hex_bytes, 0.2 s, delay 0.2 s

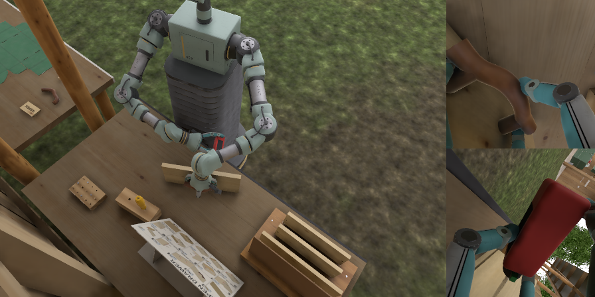R -10 1319 793, 90 43 -12, 42 -90 -9, 78, tips 0 -9 144, 60 39 149, -45 40 151. L -80 1299 566, -12 99 -4, -13 -5 -99, 83, tips 0 4 144, 60 -35 147, -63 -41 147. Base. Camera 2141, 2 86 52, 100 -2 0

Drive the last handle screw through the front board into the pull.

80080F8118008008008E5800800800800800800800800800800800800800800800854800800800800800800800800800800800800
